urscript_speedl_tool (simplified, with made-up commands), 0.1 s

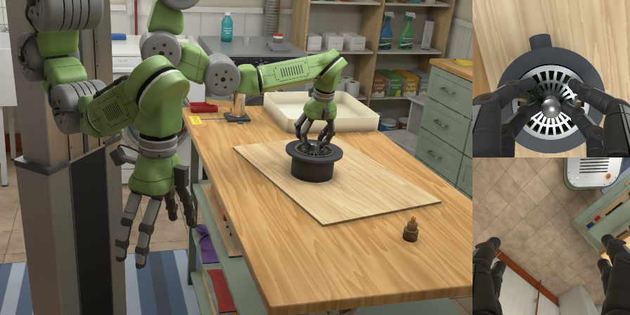R -104 477 790, 0 100 0, 45 0 89, 126, tips 18 -74 147, 18 74 147, -18 74 147, -18 -74 147. L 263 584 1553, -5 97 23, 97 0 22, 42, tips 18 29 147, 18 -29 147, -18 -19 148, -18 20 148. Base. Camera 696, 2 39 92, 100 -5 0

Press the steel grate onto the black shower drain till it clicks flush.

right: speedl(in_tool([0.000, 0.000, 0.000, 0.00, 0.00, 0.00]), a=5)
right: rq_move(0)
right: set_thumb([0.000, 0.000, 0.000])
right: set_index([0.000, 0.000, 0.000])
right: set_middle([0.000, 0.000, 0.000])
right: set_ring([0.000, 0.000, 0.000])
left: speedl(in_tool([-0.015, -0.013, 0.039, 0.00, 0.00, 0.00]), a=5)
left: rq_move(170)
left: set_thumb([0.000, 0.000, 0.000])
left: set_index([0.000, 0.000, 0.000])
left: set_middle([0.000, 0.000, 0.000])
left: set_ring([0.000, 0.000, 0.000])
set_base([0.000, 0.000, 0.00])
